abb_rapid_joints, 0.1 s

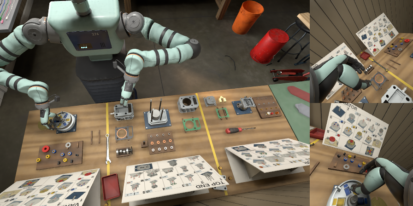R joints 30 71 -46 133 49 -85 130, 423 -243 108, 15 31 -94, 89 -45 -1, 24, tips 13 14 105, 13 64 105, 5 36 60. L joints 65 72 -45 137 92 -87 102, 406 135 279, -5 -26 -97, -98 17 0, 30, tips 13 -18 105, 18 -61 105, 4 -60 105. Torso joints 278. Base. Camera 775 202 965, -43 10 -89, 14 99 5
T_ROB_R: MoveAbsJ [29.8,71.0,-45.6,133.3,49.1,-84.8,129.5], vmax, fine, tool0;
T_ROB_R: g_MoveTo 23.7;
T_ROB_R: Set_thumb [13.1,13.9,104.5];
T_ROB_R: Set_index [13.0,64.1,105.3];
T_ROB_R: Set_middle [5.2,36.4,60.5];
T_ROB_L: MoveAbsJ [65.1,72.2,-44.5,137.2,91.9,-87.3,101.5], vmax, fine, tool0;
T_ROB_L: g_MoveTo 29.8;
T_ROB_L: Set_thumb [13.3,-18.2,104.8];
T_ROB_L: Set_index [17.7,-60.8,105.2];
T_ROB_L: Set_middle [3.5,-60.4,105.1];
Set_torso [277.7];
Set_base [0.0,0.0,0.0];

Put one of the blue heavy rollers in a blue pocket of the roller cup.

T_ROB_R: MoveAbsJ [28.0,70.4,-45.2,122.1,39.1,-60.3,121.8], vmax, fine, tool0;
T_ROB_R: Set_thumb [13.1,14.3,104.5];
T_ROB_R: Set_index [13.1,63.9,105.3];
T_ROB_R: Set_middle [5.2,36.1,61.9];
T_ROB_L: MoveAbsJ [65.2,72.2,-44.5,137.2,92.1,-87.3,101.5], vmax, fine, tool0;
T_ROB_L: g_MoveTo 29.9;
T_ROB_L: Set_thumb [13.1,-18.2,104.9];
T_ROB_L: Set_index [17.7,-60.4,105.3];
T_ROB_L: Set_middle [3.5,-61.1,105.3];
Set_base [0.0,-0.2,0.0];
